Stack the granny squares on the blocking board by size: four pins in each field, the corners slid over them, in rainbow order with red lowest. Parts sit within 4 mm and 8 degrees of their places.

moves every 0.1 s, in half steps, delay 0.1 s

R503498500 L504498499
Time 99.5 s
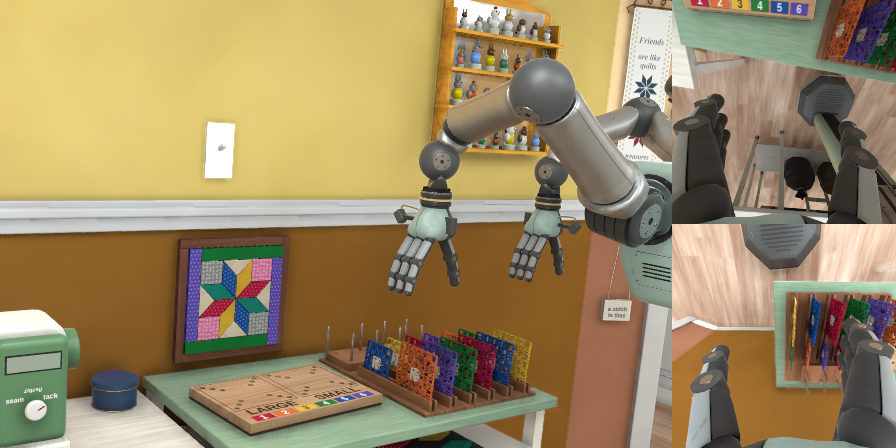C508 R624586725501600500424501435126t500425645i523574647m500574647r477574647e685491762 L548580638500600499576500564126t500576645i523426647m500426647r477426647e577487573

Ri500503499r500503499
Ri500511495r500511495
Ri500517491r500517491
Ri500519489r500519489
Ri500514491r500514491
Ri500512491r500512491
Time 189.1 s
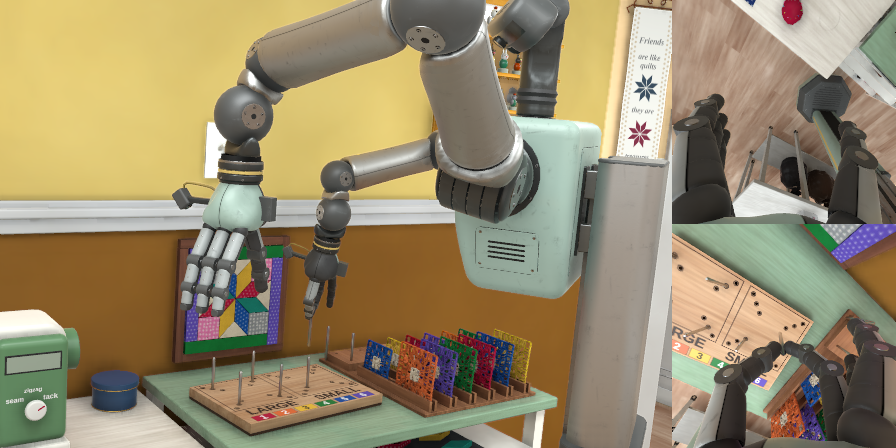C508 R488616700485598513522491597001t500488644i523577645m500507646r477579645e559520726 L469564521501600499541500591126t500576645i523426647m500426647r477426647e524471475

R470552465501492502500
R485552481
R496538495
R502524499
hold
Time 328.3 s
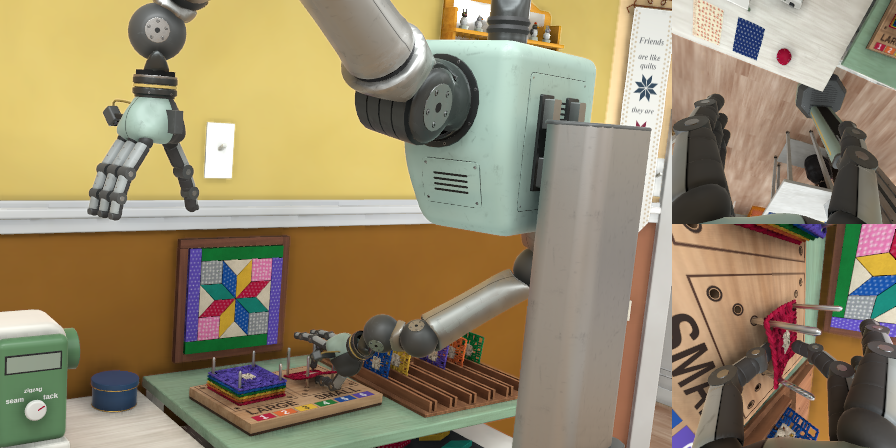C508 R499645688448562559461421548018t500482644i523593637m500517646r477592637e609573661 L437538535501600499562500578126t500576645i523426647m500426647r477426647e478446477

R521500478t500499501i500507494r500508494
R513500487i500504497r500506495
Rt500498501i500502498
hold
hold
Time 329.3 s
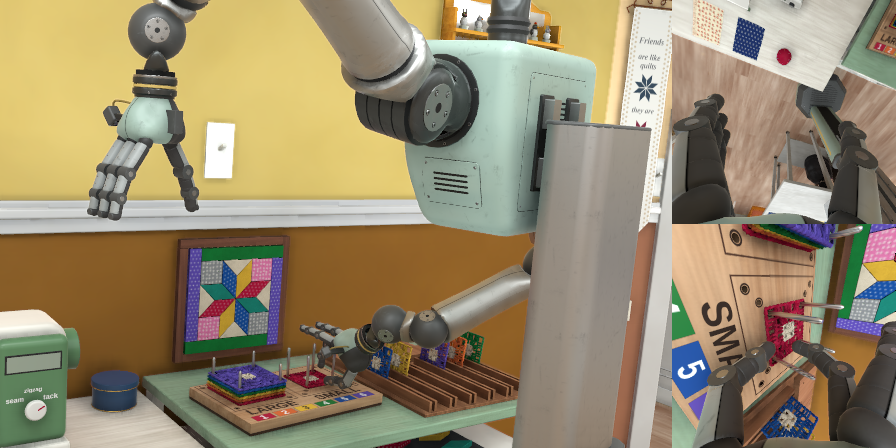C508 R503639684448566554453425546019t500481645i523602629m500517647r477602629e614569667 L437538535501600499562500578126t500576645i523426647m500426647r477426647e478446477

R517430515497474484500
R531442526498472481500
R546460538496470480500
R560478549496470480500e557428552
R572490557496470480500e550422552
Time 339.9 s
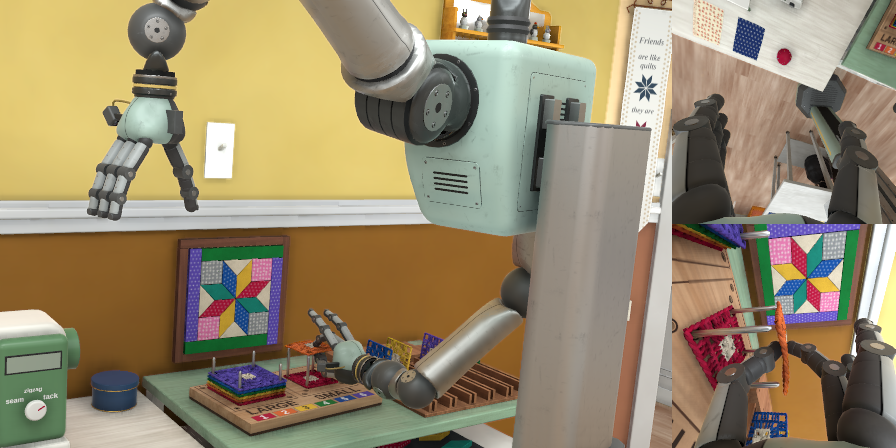C508 R497633690437500578502400502001t500491645i523583643m500509646r477577645e595581638 L437538535501600499562500578126t500576645i523426647m500426647r477426647e478446477

R503514500
R503514500
R503510500
hold
hold
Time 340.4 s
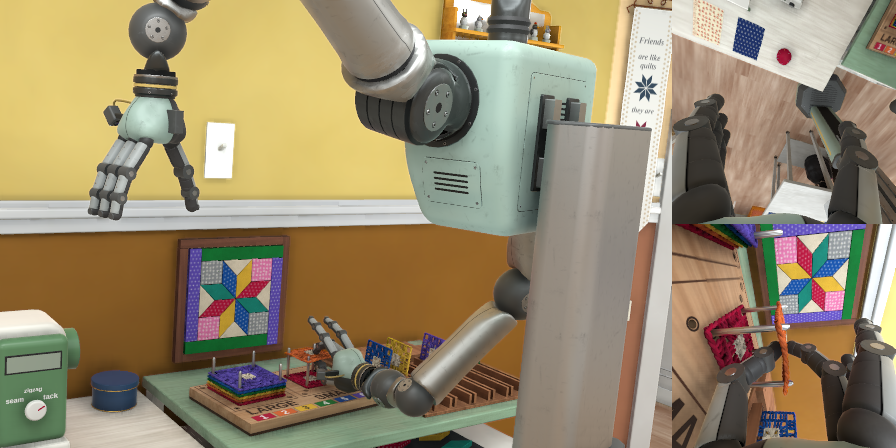C508 R498636690437501578501400502001t500491645i523583643m500509646r477577645e592581637 L437538535501600499562500578126t500576645i523426647m500426647r477426647e478446477

hold
hold
R501506502496500495500t500511495i500498501m500480490
R500512500491500492500
R500512500484500487500
R501508502479500484500t500509496m500485493
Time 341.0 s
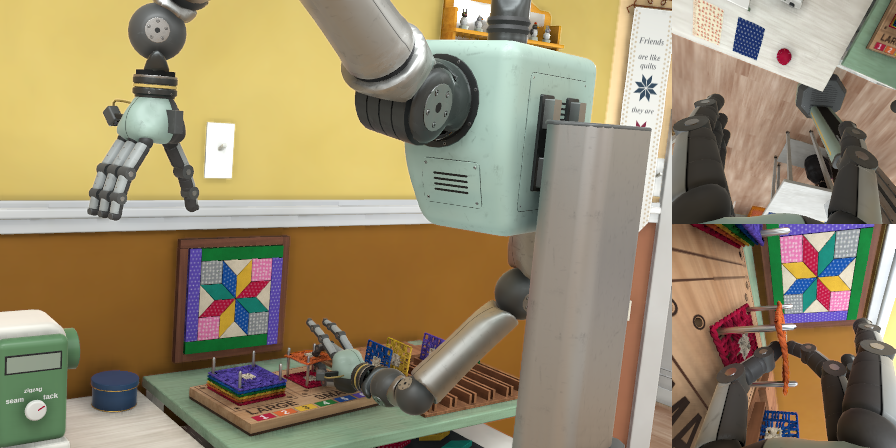C508 R497638690437507577497400507001t500491645i523582644m500509646r477577645e596581639 L437538535501600499562500578126t500576645i523426647m500426647r477426647e478446477

R503508503478500482500t500503499i500501500m500495498
R501508502476500480500t500499500m500501500e530492535
R498506504476500480500
R497506505476500480500t500499500
R499506506478498482500t500499500m500500499
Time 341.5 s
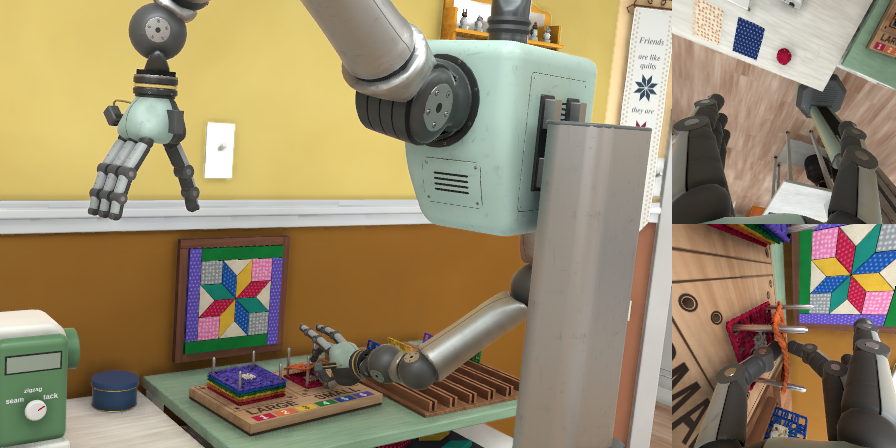C508 R497641691441535573479406528004t500489645i523583644m500511647r477577645e604579647 L437538535501600499562500578126t500576645i523426647m500426647r477426647e478446477

R501502504478498482500t500496500i500501499m500503500r500502499
R504502499478500482500t500492500i500505497m500507500r500509496
R509502492478500482500t500492499i500511493m500507500r500516491
R517502483482500484500t500495500m500504500
R524500476488500489500i500513490r500513491
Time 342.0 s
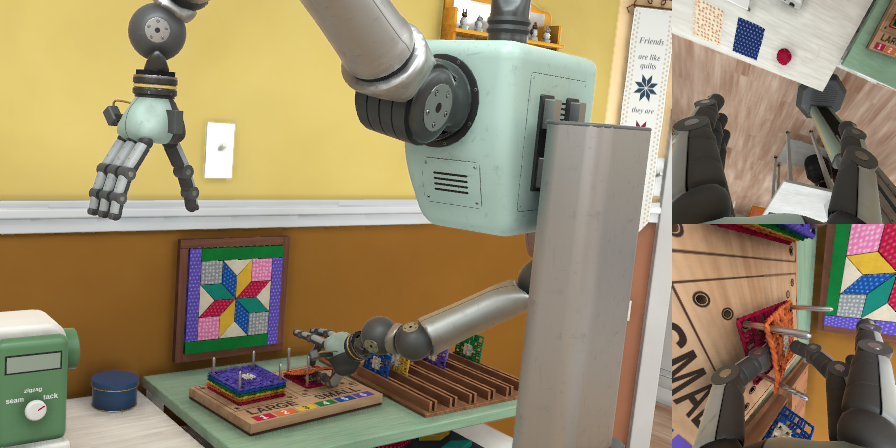C508 R498643690448559562463419546017t500482645i523590640m500517646r477588640e608577651 L437538535501600499562500578126t500576645i523426647m500426647r477426647e478446477

R526500471493500495500r500509493
R524500476i500507494r500507495e516498500
R514498486i500507494e507498502
Ri500504497r500503498
Ri500504496r500503498
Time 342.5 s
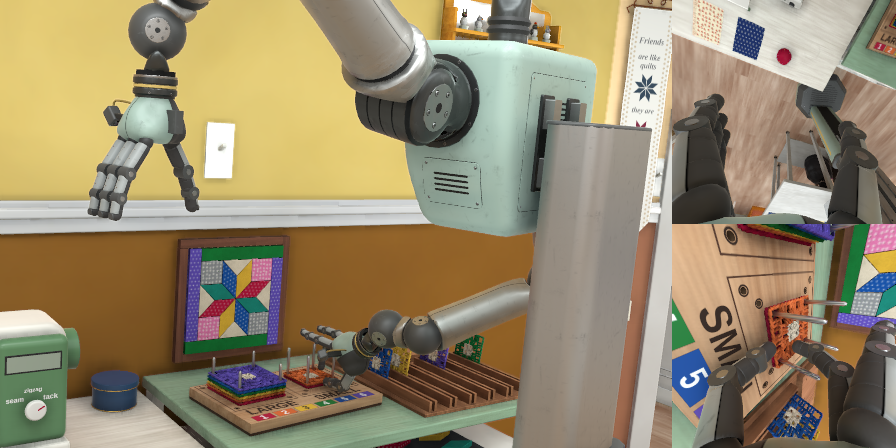C508 R502643684451563560460422549018t500482645i523599632m500517646r477600631e612577651 L437538535501600499562500578126t500576645i523426647m500426647r477426647e478446477

R501500502i500502498
hold
R503492500500496497500
R503480500499490496500
R501466502498484491500
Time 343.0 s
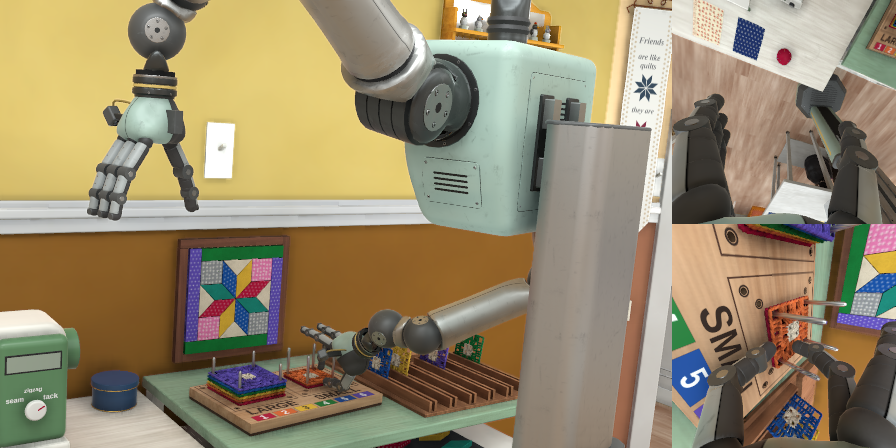C508 R502641684450564558457423548018t500482645i523602629m500517646r477603629e613576653 L437538535501600499562500578126t500576645i523426647m500426647r477426647e478446477

R503454503497478484500
R504442505498472481500
R507440505498470481500
R512448511495470481500
R517456517496470480500
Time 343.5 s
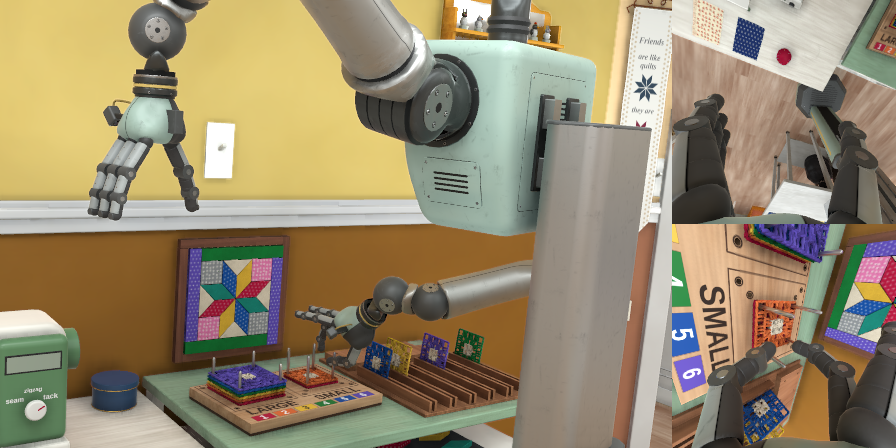C508 R503628685448573545437432537018t500482645i523602629m500517646r477603629e621569664 L437538535501600499562500578126t500576645i523426647m500426647r477426647e478446477

R527470524496470480500
R536480532496468480500
R546490538496468480500
R548496541494468479500e502486522
R551498544495468478500
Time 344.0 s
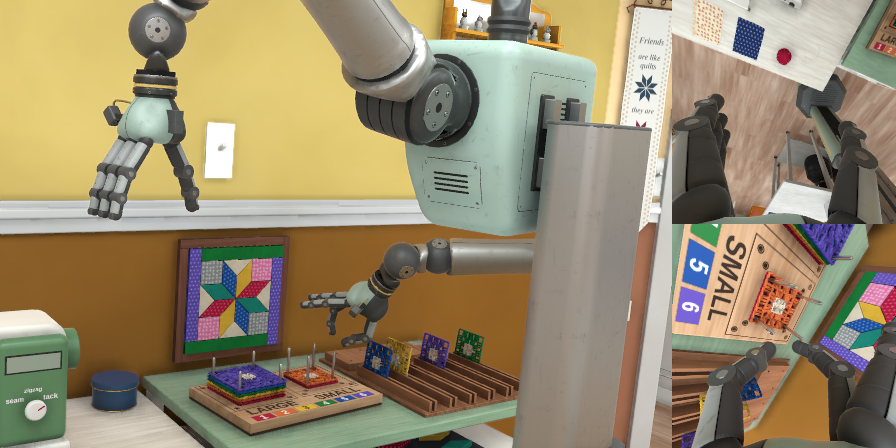C508 R512622693452583529417446516018t500482645i523602629m500517646r477603629e627564668 L437538535501600499562500578126t500576645i523426647m500426647r477426647e478446477

R551498544495470478500
R548498541495470478500
R548498543495470478500
R551498544495468478500
R550496542495468478500
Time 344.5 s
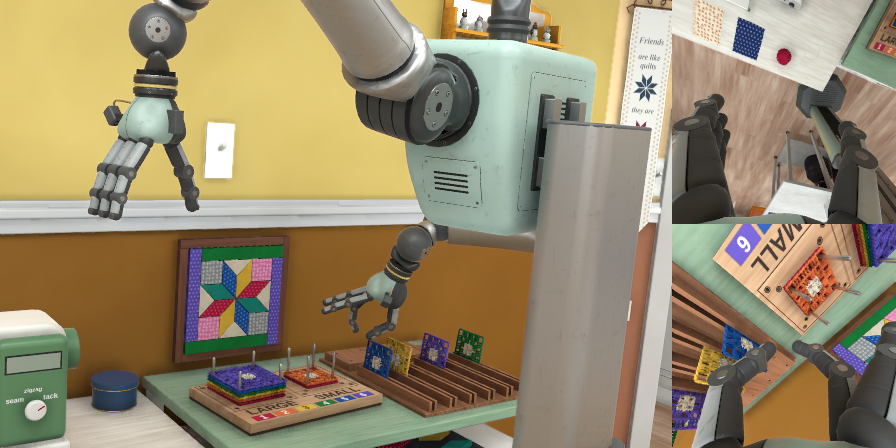C508 R525622705463592514407464491018t500482645i523602629m500517646r477603629e625556681 L437538535501600499562500578126t500576645i523426647m500426647r477426647e478446477

R545496540496470480500e483454555
R547496542496470480500e485442561
R548498543498470478500e484440557
R547498542498470478500e481444549
R544500539496470480500e476454540
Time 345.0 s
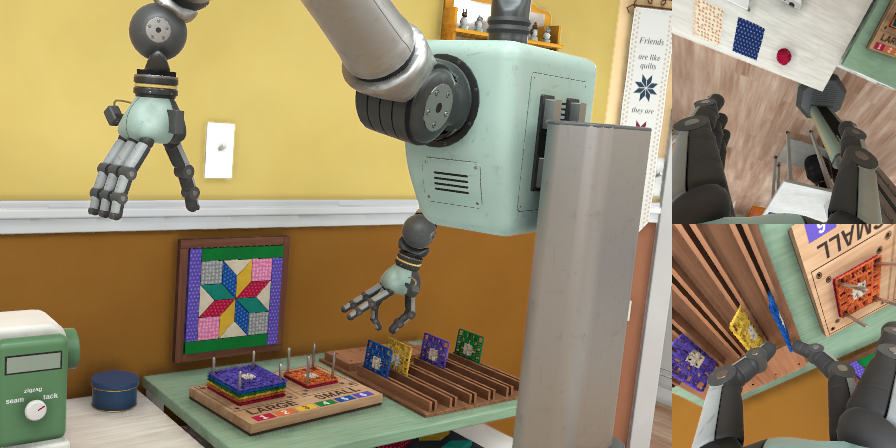C508 R539622717482598502409484462018t500482645i523602629m500517646r477603629e621541695 L437538535501600499562500578126t500576645i523426647m500426647r477426647e478446477

R539504535496470480500e471468531
R526514523497474484500e465484520
R513522510499480486500e466490515
R504518502500488490500e472494510
R500510500e482496507
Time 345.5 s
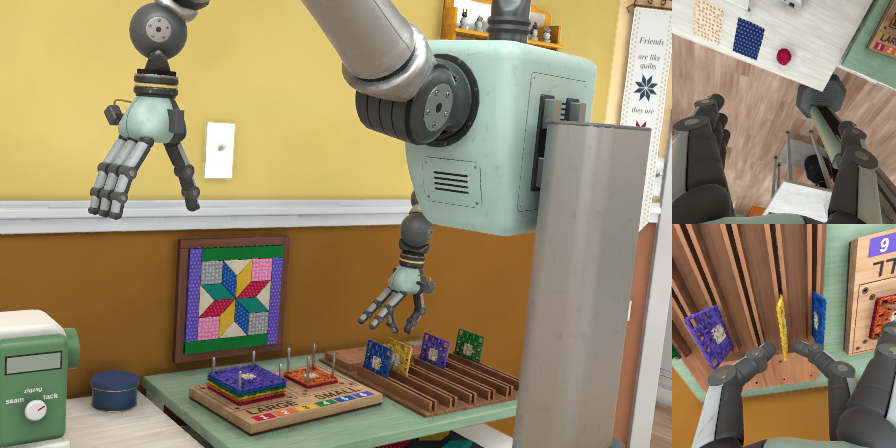C508 R545626723496600498417495444018t500482645i523602629m500517646r477603629e614536701 L437538536501600499562500578126t500576645i523426647m500426647r477426647e478446477

R502504499500498500500e491496505
Re498494504
R503498497500500500500
hold
hold
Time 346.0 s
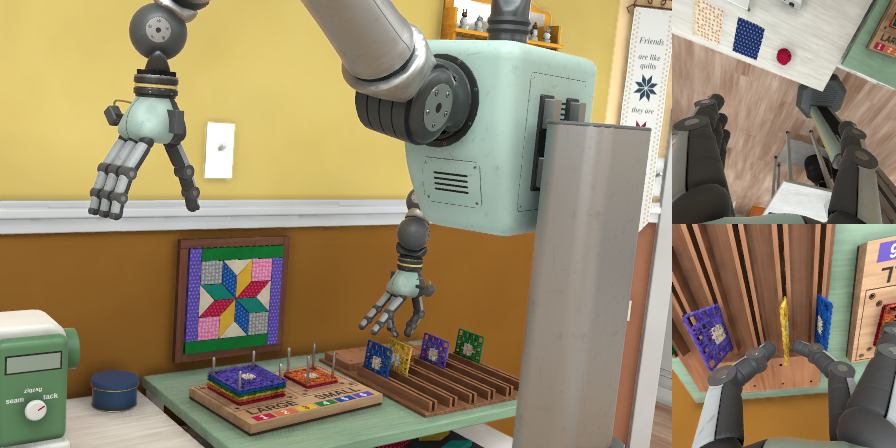C508 R545627723497600497418496442018t500482645i523602629m500517646r477603629e614535701 L437538535501600499562500578126t500576645i523426647m500426647r477426647e478446477

hold
hold
hold
R500498497
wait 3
R500506500
R500514500e490498503
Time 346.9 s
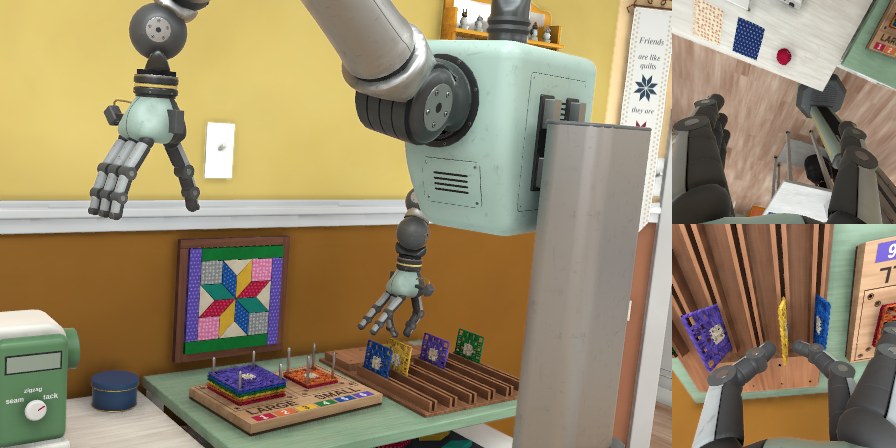C508 R545628722497600497418496442018t500482645i523602629m500517646r477603629e613535701 L437538535501600499562500578126t500576645i523426647m500426647r477426647e478446477

R500526500e488498504
R498536501e484506500
R499540498
R499536498t500502500m500499500
R500526497t500505500m500496500
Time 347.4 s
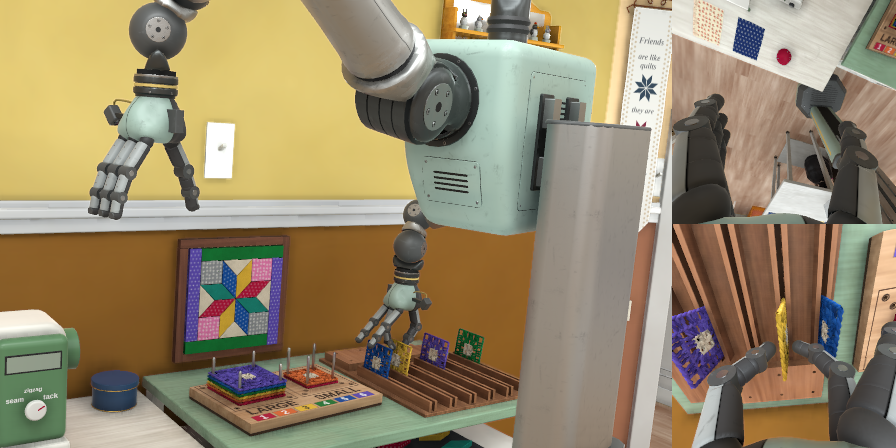C508 R544637723497600497418496442018t500482645i523602629m500517646r477603629e610537701 L437538535501600499562500578126t500576645i523426647m500426647r477426647e478446477

R502514499
R502506499t500505500m500496500
Rt500505500m500495500
Rt500505500
Rt500505500m500495500
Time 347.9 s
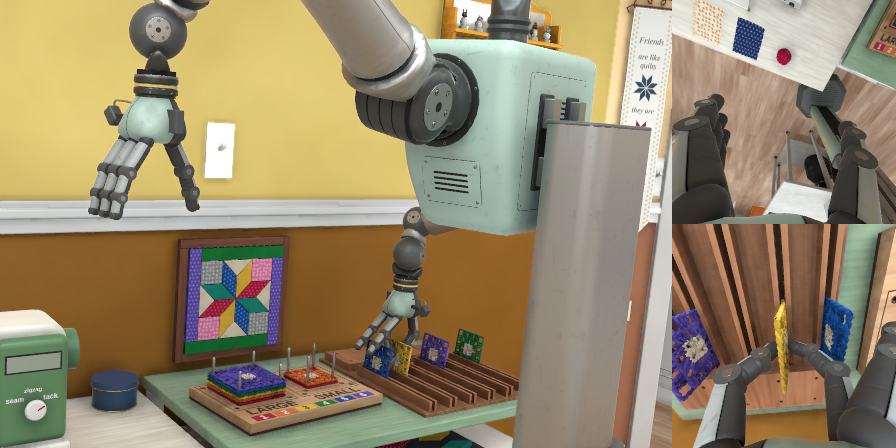C508 R544639723497600497418496442006t500488645i523602629m500511647r477603629e609538700 L437538535501600499562500578126t500576645i523426647m500426647r477426647e478446477

Rt500505500m500495500
Rt500503499m500495498
R502498499t500507496i500495504m500488494r500497502
R502490499t500511494i500494505m500481490r500494505
R502476499i500494505r500494505
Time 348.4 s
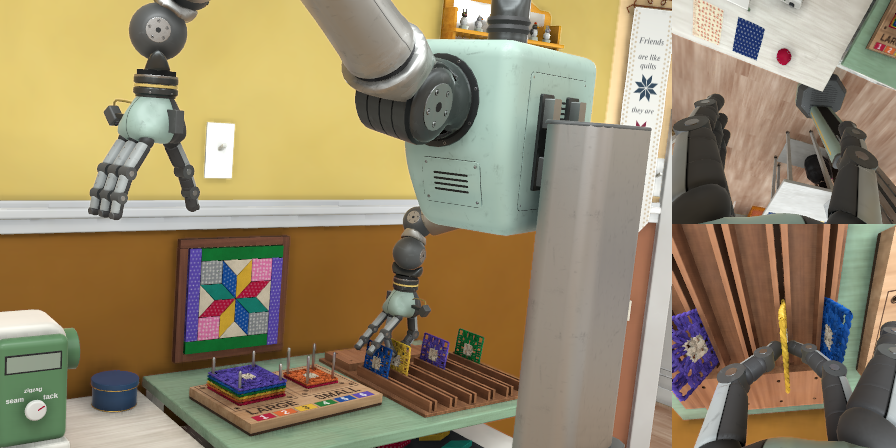C508 R544638722497600497418496442001t500491645i523599632m500509646r477600632e610537701 L437538535501600499562500578126t500576645i523426647m500426647r477426647e478446477

R503460500501502502500t500512495i500494505m500481491r500494505
R503450500501506507500i500494505r500494505
R504448499501512514500i500493505r500493505
R506444498503518523500i500493504r500493505
R507442497504522527500
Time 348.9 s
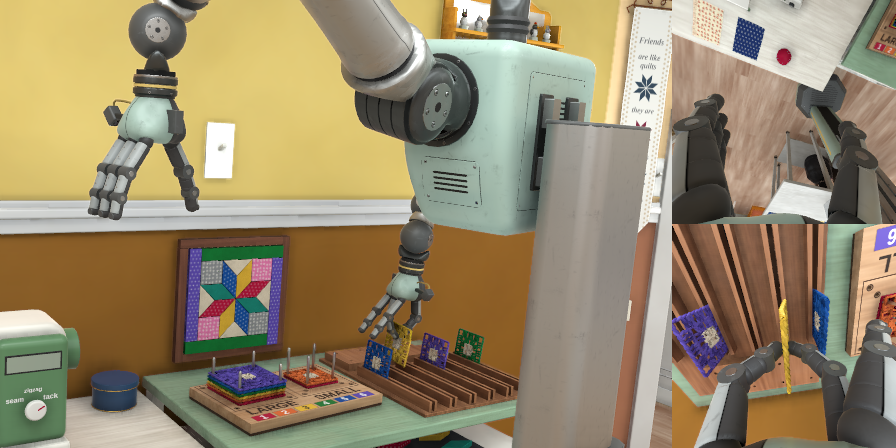C508 R544626723486599500414488450001t500491645i523590639m500509646r477591639e621530701 L437538535501600499562500578126t500576645i523426647m500426647r477426647e478446477

R507438499503524529500i500495503r500496503
R504438499503522529500i500493504
R502444496503522529500i500493504r500499500
R497452493504522530500
R491462489505522529500
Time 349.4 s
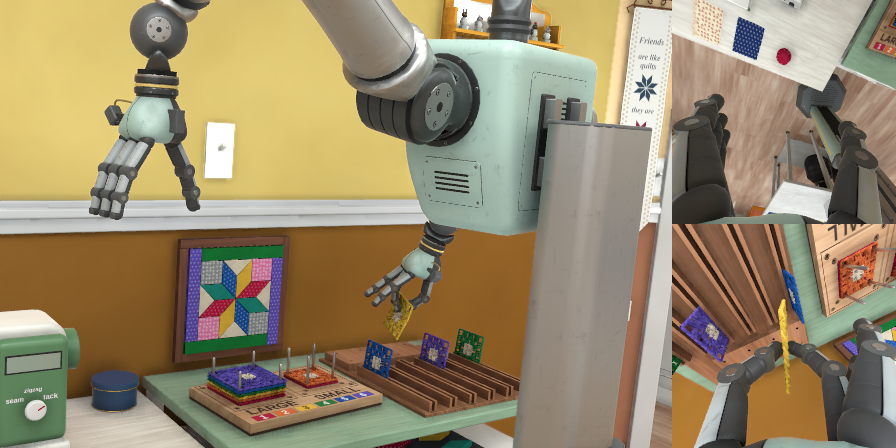C508 R544610722461592509411466469001t500491645i523581644m500509646r477585643e639514699 L437538535501600499562500578126t500576645i523426647m500426647r477426647e478446477

R482478481504522527500
R473492476503522529500i500498501r500505497
R463504471504522530500
R458514467504522530500
R454518465504524530500
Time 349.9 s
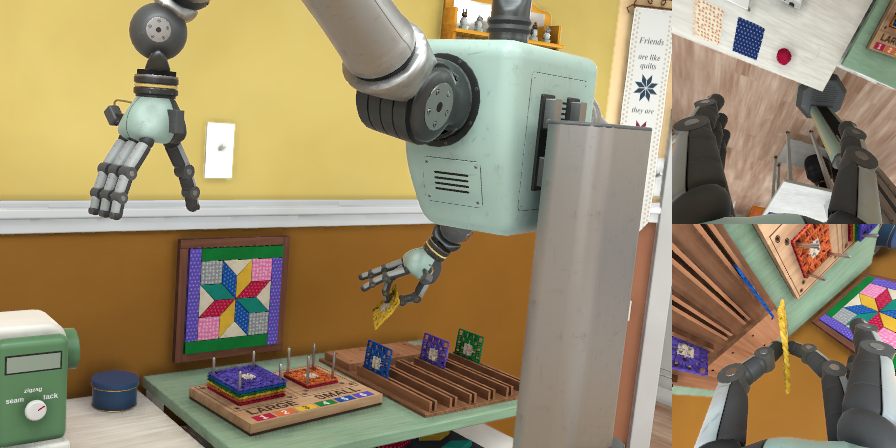C508 R534609715440577523420441488001t500491645i523579645m500509646r477587641e643512697 L437538535501600499562500578126t500576645i523426647m500426647r477426647e478446477

R455520467504522527500
R455520464505522529500
R454520462505524529500
R454520462504524530500
R454518465504522530500
